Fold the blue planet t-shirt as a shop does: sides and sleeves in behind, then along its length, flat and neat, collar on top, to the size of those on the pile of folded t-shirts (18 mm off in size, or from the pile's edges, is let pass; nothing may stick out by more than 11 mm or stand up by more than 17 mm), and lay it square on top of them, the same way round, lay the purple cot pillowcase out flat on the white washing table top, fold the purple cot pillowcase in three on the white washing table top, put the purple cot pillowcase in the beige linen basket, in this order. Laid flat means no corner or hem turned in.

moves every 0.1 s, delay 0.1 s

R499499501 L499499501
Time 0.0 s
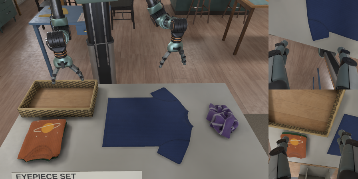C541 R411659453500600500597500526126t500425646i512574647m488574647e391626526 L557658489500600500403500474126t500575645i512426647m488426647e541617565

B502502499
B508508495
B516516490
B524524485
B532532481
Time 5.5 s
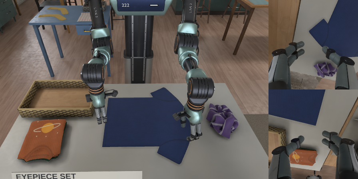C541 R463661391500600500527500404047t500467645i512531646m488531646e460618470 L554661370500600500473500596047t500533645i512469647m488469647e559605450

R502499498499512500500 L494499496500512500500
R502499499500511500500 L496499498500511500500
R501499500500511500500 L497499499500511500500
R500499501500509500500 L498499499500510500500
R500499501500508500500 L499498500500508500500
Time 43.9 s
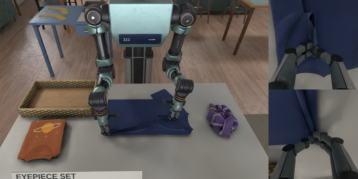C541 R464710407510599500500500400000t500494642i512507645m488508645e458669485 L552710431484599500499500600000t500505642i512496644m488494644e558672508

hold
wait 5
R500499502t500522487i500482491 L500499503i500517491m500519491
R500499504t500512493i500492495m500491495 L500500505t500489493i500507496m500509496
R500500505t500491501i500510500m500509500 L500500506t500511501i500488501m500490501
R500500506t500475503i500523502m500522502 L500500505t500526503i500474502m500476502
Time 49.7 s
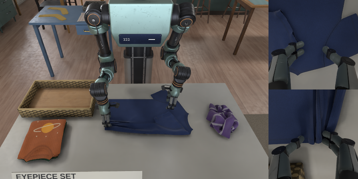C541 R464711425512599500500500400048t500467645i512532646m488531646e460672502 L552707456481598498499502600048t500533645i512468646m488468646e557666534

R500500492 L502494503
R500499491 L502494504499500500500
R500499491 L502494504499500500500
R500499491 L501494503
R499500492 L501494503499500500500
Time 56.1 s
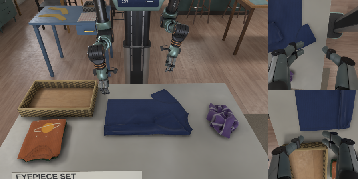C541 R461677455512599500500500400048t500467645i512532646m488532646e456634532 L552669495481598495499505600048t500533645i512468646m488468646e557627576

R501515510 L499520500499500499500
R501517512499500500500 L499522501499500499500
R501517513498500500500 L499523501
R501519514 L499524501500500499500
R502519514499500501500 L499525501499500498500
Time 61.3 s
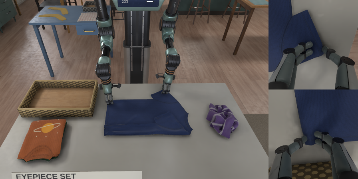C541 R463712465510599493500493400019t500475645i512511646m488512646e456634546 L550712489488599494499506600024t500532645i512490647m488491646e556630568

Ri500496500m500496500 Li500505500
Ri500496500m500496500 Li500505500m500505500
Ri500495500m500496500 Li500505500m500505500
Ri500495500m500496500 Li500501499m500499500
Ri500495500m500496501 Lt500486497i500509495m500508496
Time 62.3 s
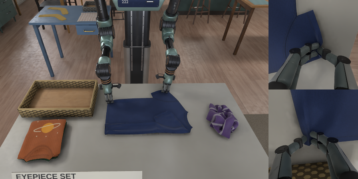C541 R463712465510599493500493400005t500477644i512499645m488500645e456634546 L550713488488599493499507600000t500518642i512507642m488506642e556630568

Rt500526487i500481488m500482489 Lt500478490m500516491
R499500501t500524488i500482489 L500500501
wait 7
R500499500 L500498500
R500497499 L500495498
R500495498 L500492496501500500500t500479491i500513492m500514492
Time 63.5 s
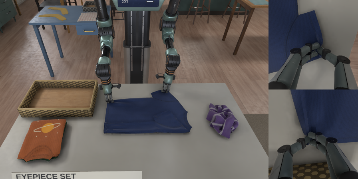C541 R463713465510599493500493400000t500484643i512495643m488496643e455634546 L550713488488599493499507600000t500518643i512508642m488507643e556630568

R500494497501500500500t500518492i500486492m500487493 L500491495t500485495i500509495m500510495
R500494497t500513495i500490495m500492496 L500491495t500491497i500505497m500506497
R500494497t500508498i500494498m500495498 L500491496t500493498i500503498m500504498
R500495499 L500491497501500500500
R501496499t500509497 L500493498i500504498
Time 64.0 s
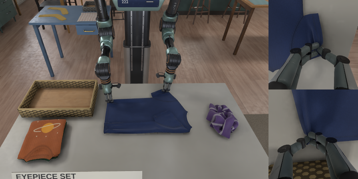C541 R463710464510599494500494400000t500483643i512495644m488497644e456634545 L550709486488599494499506600000t500519643i512507643m488506644e556631566

R500497500m500493497 L500495499t500492497
R500498500t500510496
L500499500
hold
hold
R500498500 L500496498
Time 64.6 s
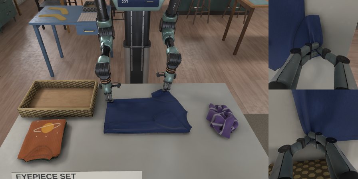C541 R463709463510599494500494400000t500483644i512495644m488497644e456634544 L550707485488599495499505600000t500519643i512507643m488506644e556631565

R500497499501500500500 L500492495
R500496498 L500489492
R500496498 L500489492
R500495498 L500489491
R500494498 L501488490500500501500
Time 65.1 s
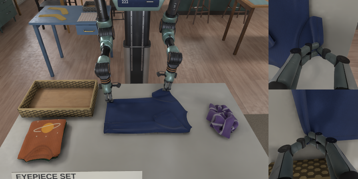C541 R463708462510599495500495400000t500483644i512495644m488497644e456634543 L550703482488599495499505600000t500519643i512507643m488506644e555631563

R500494498 L501486488
R500495497501500500500 L501486488
R500495497 L501485487
R500495497 L501485486
R500495497 L501484485
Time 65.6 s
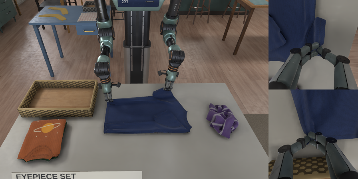C541 R463706461510599496500496400000t500483644i512495644m488497644e456634541 L551696475487599495499505600000t500519643i512507643m488506644e556633558

R500495496 L501483484
R500494496 L501482483
R500494495 L501480481
R501494494 L501480480
R501495495 L501481479
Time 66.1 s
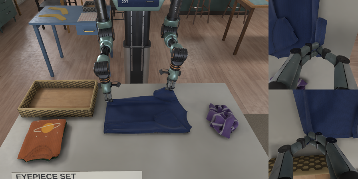C541 R463703458510599496500496400000t500483644i512495644m488497644e456634539 L551687465487599495499505600000t500519643i512507643m488506644e556634549

R501495495 L501484479500500499500
R500496495 L501487479
R500498495 L501494482
R500499495501500500500 L501499482500500499500
R500500495 L501504483
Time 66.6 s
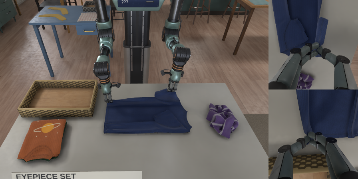C541 R463702455510599496500496400000t500483644i512495644m488497644e456634536 L552681455488599495499505600000t500519643i512507643m488506644e557634538

R500502495 L500508484500500498500
R500503496500499501500 L500511485501500498500
R500503496 L500513485
R500503496501500501500 L501513485500500499500
R500503496 L501513486500500499500
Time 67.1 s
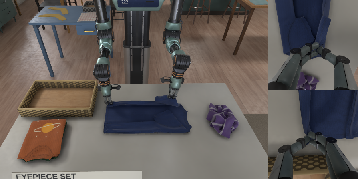C541 R463703452509600498501497400000t500483644i512495644m488497644e456634533 L552686447490599496499504600000t500519643i512507643m488506644e557633529

R500503496 L500512486500500499500
R500503496 L500512486500500499500
R500503496500500500500 L500512487
R500503497501500500500 L501512487501500499500
R500503497 L501512487
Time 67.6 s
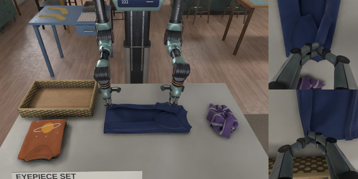C541 R463705450509600499501499400000t500483644i512495644m488497644e456633529 L552693439492600497499503600000t500519643i512507643m488506644e558631521

R501503497 L500512487
R500503497 L500512488
R500502498 L500510489500500499500
R500502498 L500509490
R500502497 L500509490
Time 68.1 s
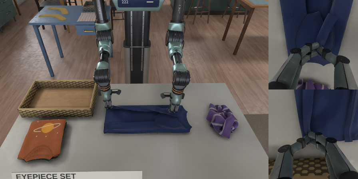C541 R464707448509600500501500400000t500483644i512495644m488497644e455633526 L552700432493600499500501600000t500519643i512507643m488506644e559629512

R500502497 L501509491
R500501498 L501508492500500499500
R500501499 L500507492
R499501499 L500506493
R499501499 L500506494501500500500
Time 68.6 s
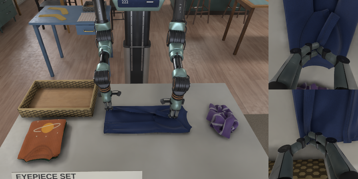C541 R464708446509600500501500400000t500483644i512495644m488497644e455632524 L552705427494600499500501600000t500519643i512507643m488506644e559625505

R500501499 L500505494
R500501499 L500505494
R500501499 L500504496500500499500
L500502498
hold
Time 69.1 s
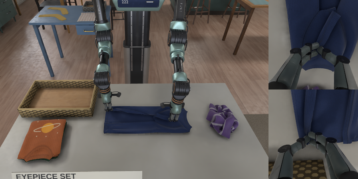C541 R464710445509600500501500400000t500483644i512495644m488497644e455632523 L552708424495600500499500600000t500519643i512507643m488506644e559622499

hold
hold
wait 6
R500499499 L500498500
R500499497 L500498498499500500500
R500498495 L500499496498500500500
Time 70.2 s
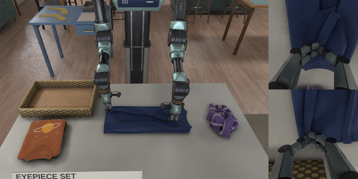C541 R464710445509600500501500400000t500483644i512495644m488497644e455632523 L552708424495600500500500600000t500519643i512507643m488506644e559621498

R499498495 L500499496
R499499495 L501498496498500500500
R499499495 L501498497
R500498495 L500499498
R500499496 L500498498499500500500
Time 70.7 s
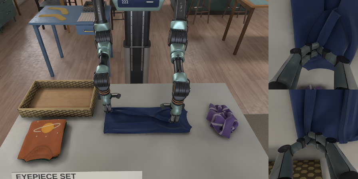C541 R463709442509600500501500400000t500483644i512495644m488497644e454631520 L552708421495600498500502600000t500519643i512507643m488506644e559621497

L500499499
R500499500
hold
hold
hold
hold
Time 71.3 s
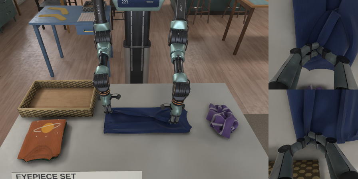C541 R463709441509600500501500400000t500483644i512495644m488497644e454631518 L552708420495600497499503600000t500519643i512507643m488506644e559620496

hold
R500499499t500508497i500498498m500497498 L500498500t500494498i500500499m500501499
R500498498t500498500i500513502m500512502 L500498499499500500500t500502500i500485503m500486502
R500498498t500488501i500529502m500526502 L500498498t500511501i500474503m500470503
R500499499t500484502i500534502m500531502 L500498498t500514502i500470503m500466503
R500499498m500525501 L500498498499500500500t500512502i500475501m500473501
R499498498m500516500 L500498498i500482501m500485500
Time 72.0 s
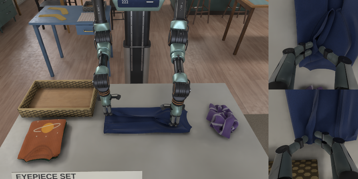C541 R464709440509600500501500400025t500474645i512517647m488516646e454630517 L552708419495600496499504600025t500527644i512486646m488483647e560620496

R499498498 L500498499
R500498498 L500498498
R501498498m500501500 L500498499499500500500i500498500
R500498498 L500498498
R500499498 L500498499
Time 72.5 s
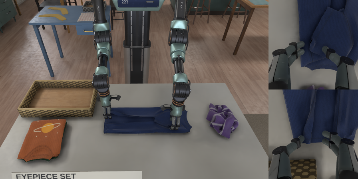C541 R463709438509600500501500400047t500467646i512532647m488532646e454630516 L552707418495600495499505600047t500533646i512469647m488468647e560619495

R500499498 L500498498499500500500
R500499498 L500498498
R500498498 L500498498
R500498498 L500498498
R500498498 L500498499499500500500
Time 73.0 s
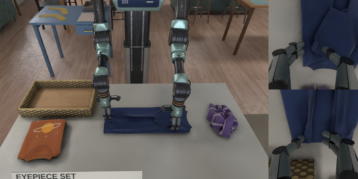C541 R463708437509600500501500400047t500467646i512532647m488532646e454629514 L552707416495600494499506600047t500533646i512469647m488468647e560618493

hold
hold
R500499501
L500499501
hold
hold
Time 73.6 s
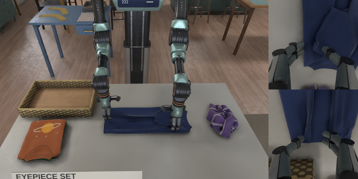C541 R463708436509600500501500400047t500467646i512532647m488532646e454629513 L552707416495600493499507600047t500533646i512469647m488468647e560618493

R500499499 L501495502
R500498497 L501491503
R500498495 L501488504
R500498494 L500487504
R500498493 L500486504
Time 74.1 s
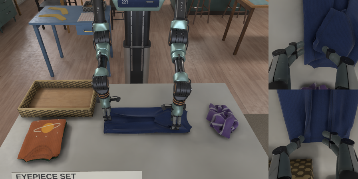C541 R463708434509600500501500400047t500467646i512532647m488532646e454628511 L553704416495600493499507600047t500533646i512469647m488468647e560619495

R500498492 L500485504
R500499493 L501485504
R500498493 L501486504
R500499495 L501488504
R500498495500500500500 L501490504
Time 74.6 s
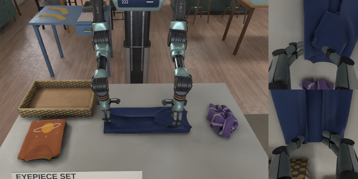C541 R463708430509600500501500400047t500467646i512532647m488532646e454626507 L553698417495600493500507600047t500533646i512469647m488468647e559622500

hold
L500497501
hold
hold
R500497501 L500497503500503500500t500504500i500496500m500496500
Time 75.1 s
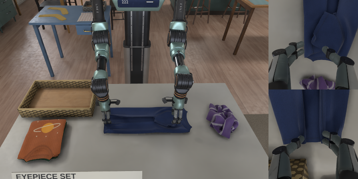C541 R463708429509600500501500400047t500467646i512532647m488532646e453625505 L553695418495600493500507600047t500533646i512469647m488468647e559623501

R500495501 L500496505500507500500t500513500i500487500m500488500
R500493501 L501495507500510499500t500520500i500480500m500480500
R500492502 L502495508500511499500t500525500i500474500m500474500
R500491502 L501494508500513499500t500528499i500473499m500477500
R499490502 L501495508501514499500t500525499i500480500m500476499
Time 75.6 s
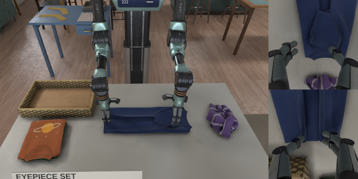C541 R463705429509600500501500400047t500467646i512532647m488532646e454626506 L554694420495600494514507599092t500555646i512446648m488446647e559624503

R499489502 L501496508501515498500t500515500i500486500
R499487502 L501495508500516498500i500492499
R499486502 L501496508500517499500t500502500m500497500
R499486503 L501497508500517499500
R499485503 L502498509501517499500i500499500
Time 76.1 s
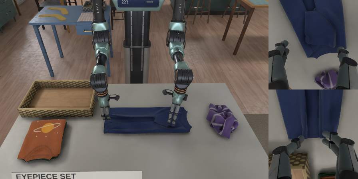C541 R463699429509600500501500400047t500467646i512532647m488532646e454627508 L554692424496600496541506591126t500575646i512427646m488426646e559626506

R499484503 L501498508501518498500
R498483503500500501500 L501499507501518498500
R497483505 L501500507501518499500t500499500
R496482506500500501500 L501501506501518499500
R495482506500500501500 L501501506500517499500
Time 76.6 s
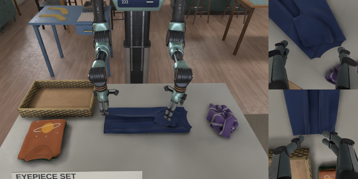C541 R462691431508600500501500400047t500467646i512532647m488532646e454628510 L555692427497600498568503573126t500575645i512426646m488426646e559627508

R494482506500500501500 L501501506500516499500
R494482506500500501500 L501501505500515499500
R494483506501500501500 L500502504501514499500
R495484506501500501500 L500503504501512499500
R495486505500500501500 L500502503500511499500
